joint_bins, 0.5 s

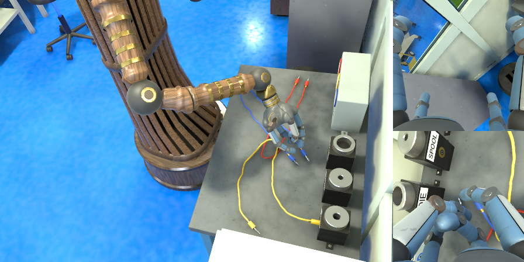R joints 56 52 -113 94 4 -74 -84, 739 -313 107, 59 -34 -73, -63 38 -68, 0, tips 0 18 151, 17 0 179, 0 -24 110, -17 0 179. L joints 42 -1 -1 138 31 -87 64, 576 481 399, 83 5 -56, 5 -100 -1, 195, tips 0 110 179, 110 0 179, 0 -110 179, -110 0 179. Torso joints 518. Camera 886 -1081 1282, -36 49 -80, 90 41 -15

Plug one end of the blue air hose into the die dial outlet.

71 95 166 95 125 79 166 0 128 128 127 128 128 128 128 128 128 128 128 128 128 128 128 128 128 128 128 255 128 128 128 128 128 128 128 128 128 128 128 128 128
